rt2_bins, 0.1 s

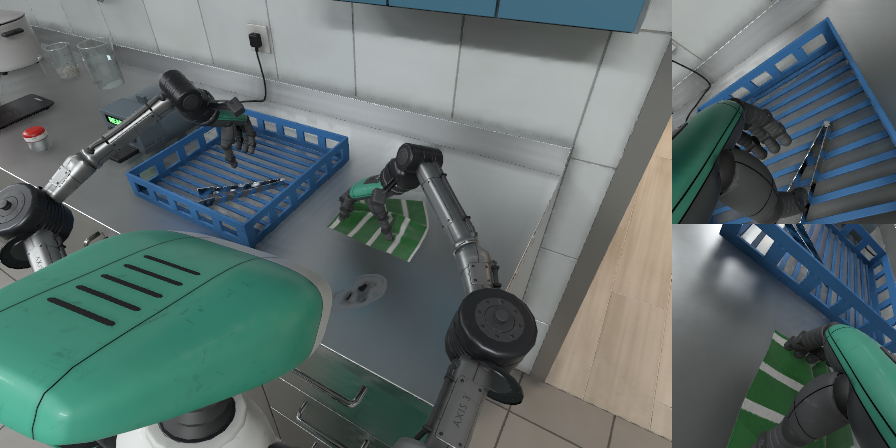R 629 105 33, 0 2 -100, 6 100 2, 96, tips 15 -12 123, 21 106 124, 4 106 126, -13 107 122, -28 104 102. L 598 407 136, 0 0 -100, -98 -18 0, 46, tips 15 -17 124, 21 -78 126, 4 -78 125, -13 -78 122, -27 -80 109. Camera 34 -266 652, 60 45 -66, 55 -83 -7

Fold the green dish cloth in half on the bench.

0 128 128 124 128 128 128 0 128 128 128 128 128 128 128 128 128 128 128 128 128 128 128 128 128 128 128 128 128 132 128 128 128 128 128 128 128 128 128 128 128 128 128 128 128
